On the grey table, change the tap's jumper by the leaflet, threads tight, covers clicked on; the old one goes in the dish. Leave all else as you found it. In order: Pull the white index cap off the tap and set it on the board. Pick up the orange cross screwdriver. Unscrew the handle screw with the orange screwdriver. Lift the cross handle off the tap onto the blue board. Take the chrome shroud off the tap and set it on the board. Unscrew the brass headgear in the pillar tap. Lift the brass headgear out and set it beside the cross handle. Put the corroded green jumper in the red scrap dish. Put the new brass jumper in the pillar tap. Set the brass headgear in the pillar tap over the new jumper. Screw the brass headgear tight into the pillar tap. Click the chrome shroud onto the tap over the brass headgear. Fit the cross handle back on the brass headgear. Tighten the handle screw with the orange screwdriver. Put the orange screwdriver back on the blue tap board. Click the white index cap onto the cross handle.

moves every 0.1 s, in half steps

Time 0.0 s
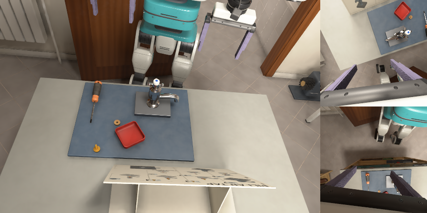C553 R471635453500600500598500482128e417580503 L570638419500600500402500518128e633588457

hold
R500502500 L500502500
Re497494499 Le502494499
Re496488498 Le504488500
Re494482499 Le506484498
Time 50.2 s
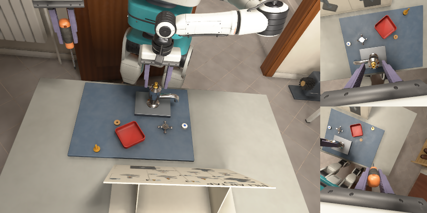C553 R442630405500600500403500477032e400584465 L517672401500600500400500499064e590588402

L500540500
L499526498501502502460
L500512500500500500460
L500504500500500500460
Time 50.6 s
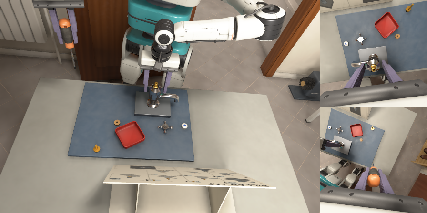C553 R442630406500600500403500477032e400584465 L517676401500600500400500499064e590592402

L500500500
L502500499500500500460
L499500498500500500490
L499500498500500500490
L499500498498500501490
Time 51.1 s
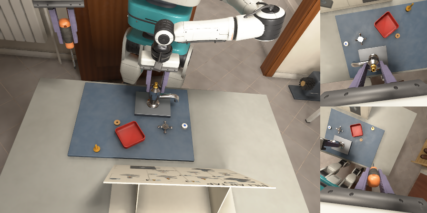C553 R442630406500600500403500477032e400584465 L517677401500600500400500499046e590592402

hold
L500500500500500500500
hold
hold
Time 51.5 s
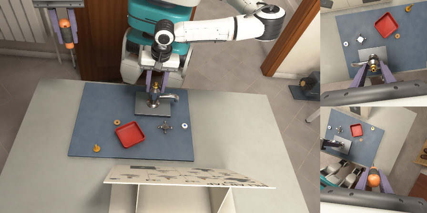C553 R442630406500600500403500477032e400584465 L517677401500600500400500499046e590592402

hold
L500492500
L500484500
L500474500
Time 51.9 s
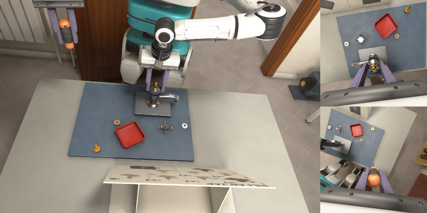C553 R442630406500600500403500477032e400584465 L517674401500600500400500499046e590591402

L501464502
L501450502e504470507
L501440497e505464508
L510442486
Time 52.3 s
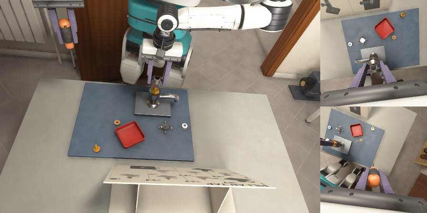C553 R441630406500600500403500477032e400584465 L517663401500600500400500499046e591585403

L523454469
L543478441
L559500417
L567510405
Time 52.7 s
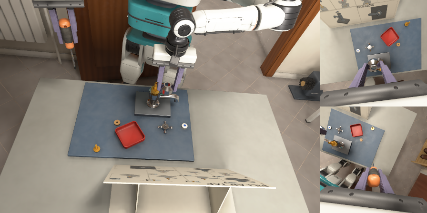C553 R442630406500600500403500477032e400584465 L527659386500600500400500499046e599585405

L570512402
L570512402
L569518404e518510505
L561542413
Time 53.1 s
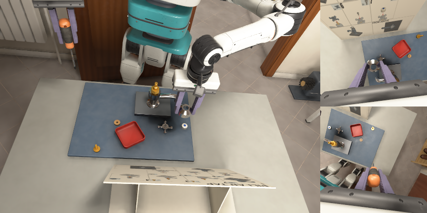C553 R442630406500600500403500477032e400584465 L542663365500600501400500499046e605589406

L551566427
L531594456
L511610481
L501610494
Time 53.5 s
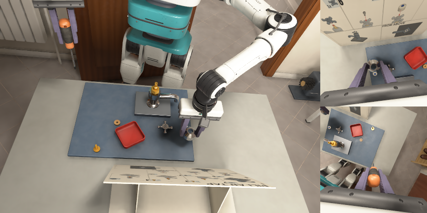C553 R442630406500600500403500477032e400584465 L548684356500600501400500499046e604598405

L499598498
L498572501
L498546501
L498526501
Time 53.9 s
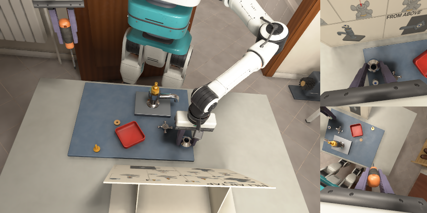C553 R442630406500600500403500477032e400584465 L548698356500600500400500499046e601606404

L498518501500500500518
L500510500
L500504500
hold
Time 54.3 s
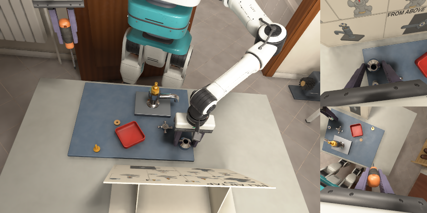C553 R442630406500600500403500477032e400584465 L548700356500600500400500499064e601608404

hold
hold
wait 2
L500486500
L500468500
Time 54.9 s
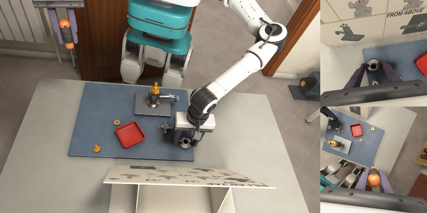C553 R442630406500600500403500477032e400584465 L548698357500600500400500499064e601607404

L500442500500506500500e511466502
L500418500500516500500
L500400500500526500500
L499392503500532500484
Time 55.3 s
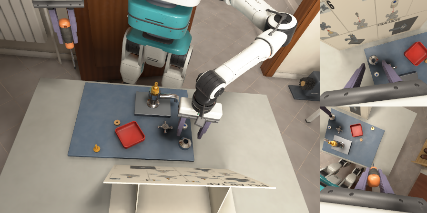C553 R442630406500600500403500477032e400584465 L548679356500600499401500514064e604599405

L490392514502536499500
L477402531502540499500
L459436558500542500500
L444472579502540499500e494478502
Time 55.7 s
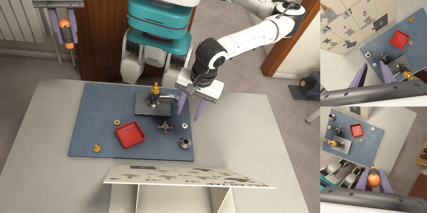C553 R442630406500600500403500477032e400584465 L542662366500600499410500544048e605591407

L437492590502536499500e483482496
L433500593502534499500
L433500593501536502500
L433502593501536502500
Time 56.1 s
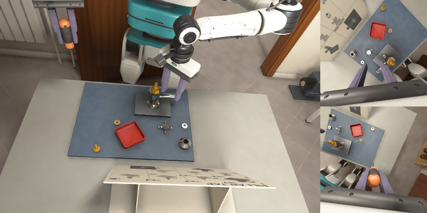C553 R442630406500600500403500477032e400584465 L527661386500600499425501567048e601588405

L437504588503534501500
L444510579503532501500
L462530553500528500500e467508490
L482552524500524500500e476518492
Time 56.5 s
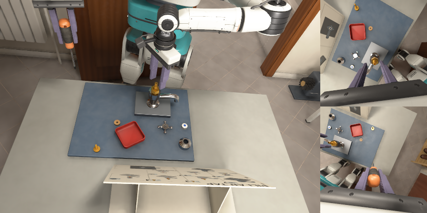C553 R441630406500600500403500477032e400584465 L517666401500600499443501582048e592588403

L494558509503520501500e491524494
L498550501501514502500
L500536500501508502500
L500524500500502500460
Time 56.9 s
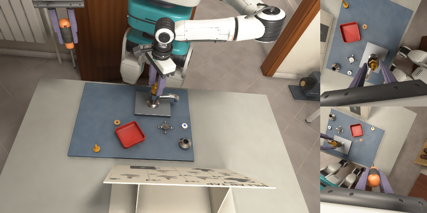C553 R442630406500600500403500477032e400584465 L517676401500600500451500587048e590593402

L501514497500500500460
L500504500500500500460
L500500500500500500460
hold
hold
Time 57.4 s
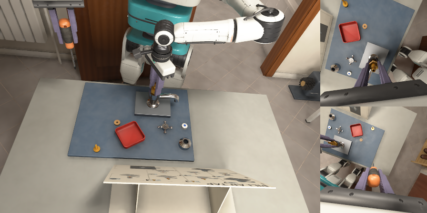C553 R442630406500600500403500477032e400584465 L517677401500600500451500587030e590594401

hold
hold
L500500500500452500500
L500498500500406500500
L500498500500390500500
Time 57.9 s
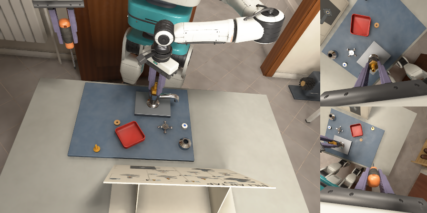C553 R442630406500600500403500477032e400584465 L517677401500600500418500557030e590594401

L500498500500388500500e498490501
L500498500500390500500
L500498500500390500500
L500498500500390500500
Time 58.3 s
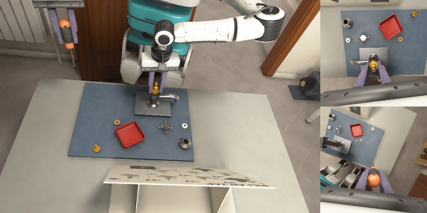C553 R442630406500600500403500477032e400584465 L517677401500600500403500476029e590593402

L500498500500390500500
L500498500500390500500e498490501
L500498500500390500500
L498498501500390500500
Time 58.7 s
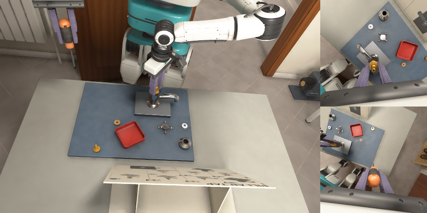C553 R442630406500600500403500477032e400584465 L517677401500600500454500411029e590592402

L498498501500390500500
L498498501500390500500e498490501
L500498500500390500500
L500498500500390500500
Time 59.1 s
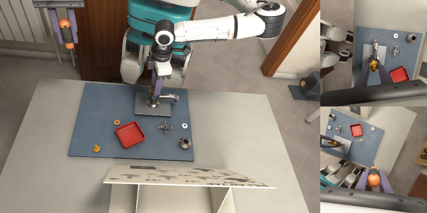C553 R442630406500600500403500477032e400584465 L517677401500600500535500406029e589590402

L500498500500390500500
L499498498500390500500e498488501
L499498498500390500500
L499498498500390500500
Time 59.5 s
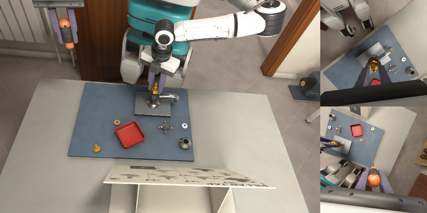C553 R442630406500600500403500477032e400584465 L517677401500600500593500464029e589589402

L499498498500390500500
L499498498500390500500e497488502
L499498498500388500500
L500498500500388500500
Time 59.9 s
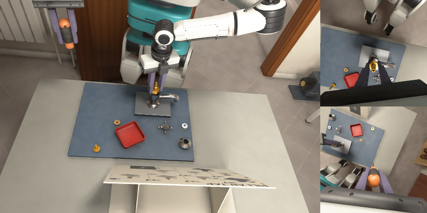C553 R441630406500600500403500478032e400584465 L517677401500600500589500547029e588587402

L500498500500390500500
L500498500500390500500e497486502
L500498500500398500519
L500500500500436500500
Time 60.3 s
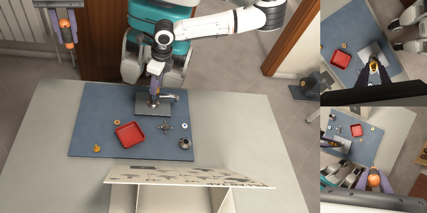C553 R442630406500600500403500477032e400584465 L517677401500600500531500595029e588585403

L500500500500476500500
hold
hold
hold
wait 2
